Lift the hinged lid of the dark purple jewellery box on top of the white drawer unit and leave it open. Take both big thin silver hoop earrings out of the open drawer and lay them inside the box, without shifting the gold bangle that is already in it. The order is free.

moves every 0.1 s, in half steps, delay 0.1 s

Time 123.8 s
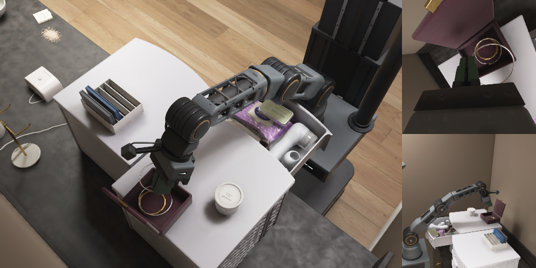C557 R475718354465587464456519588003e547709427

R484562485500502500500
R485574484500502500500
R489570488
R494556495
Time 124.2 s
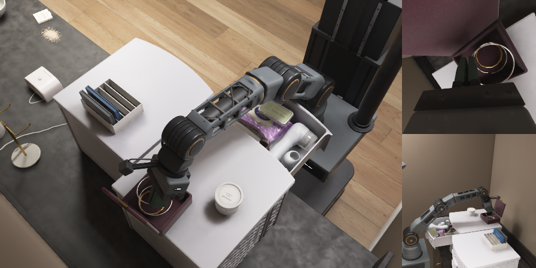C557 R472732351465587465457519588003e547709427

R497544500
R500528500
R500518500500500500510
R500510500500500500506
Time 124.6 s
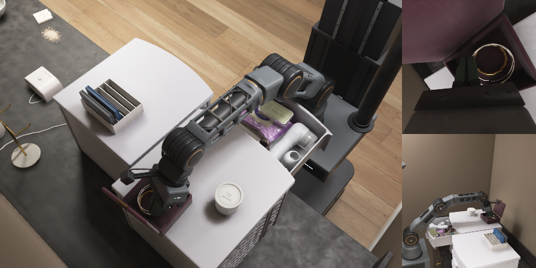C557 R471739351465587464457519588003e548707428

hold
hold
hold
hold
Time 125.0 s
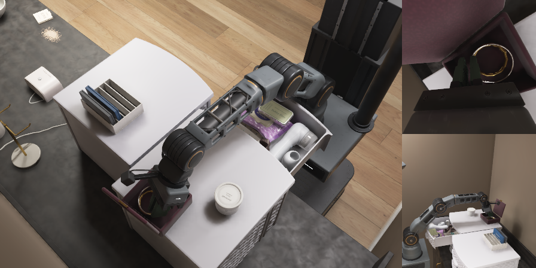C557 R471739351465586464457519588009e548707428

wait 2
R500488500
R500472500
R501444502
R508426507
R526422525
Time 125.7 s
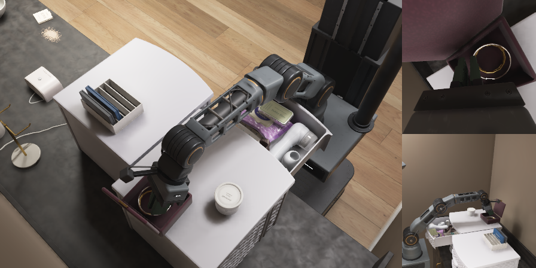C557 R472731351465586464457519588009e547709427

R545438547501502502540
R562454566506504505540
R568468574514506509540
R568478574518508511540
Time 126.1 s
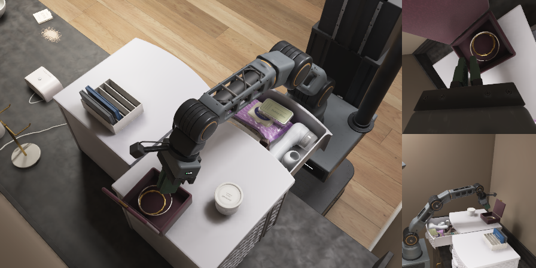C557 R482719362462586468459515590009e560696438

R560484567520510510540
R544488552516508508540
R527494532511504504540
R514498515507502502540
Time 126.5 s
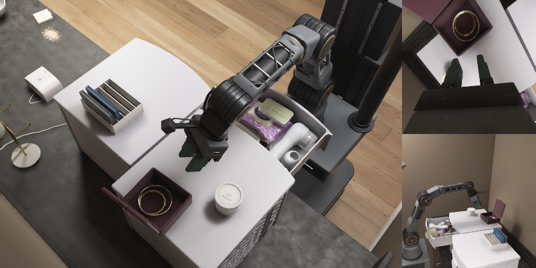C557 R493716374454586480463502593042e570690447

R504500505503502500540
R500500500500500500539
hold
hold
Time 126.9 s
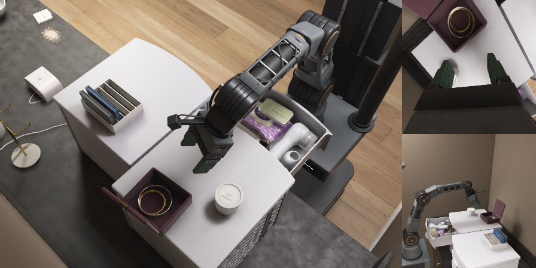C557 R494716375453587482464500593078e570690448

hold
hold
hold
hold
